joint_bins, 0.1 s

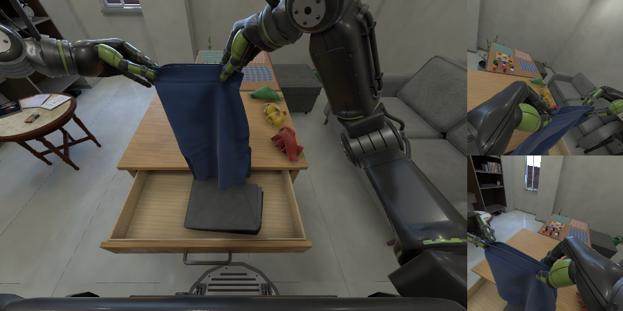R joints 78 14 -37 108 51 -100 69, 488 21 1163, 8 50 -86, 99 9 14, 1, tips 18 34 126, 22 51 126, 7 48 125, -12 46 122, -28 88 110. L joints 126 70 -114 105 142 -35 33, 491 181 1164, -8 -90 -42, -100 8 1, 0, tips 13 -38 125, 22 -51 126, 1 -51 127, -12 -47 122, -28 -49 109. Torso joints 372. Base. Head 0 50. Camera 100 2 1336, 64 0 -77, 0 -100 0

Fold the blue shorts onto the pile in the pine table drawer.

128 129 127 128 129 129 129 0 128 128 128 128 128 128 128 128 128 128 128 128 128 128 128 128 128 128 128 128 128 128 0 128 128 128 128 128 128 128 128 128 128 128 128 128 128 128 129 128 128 128 128 128
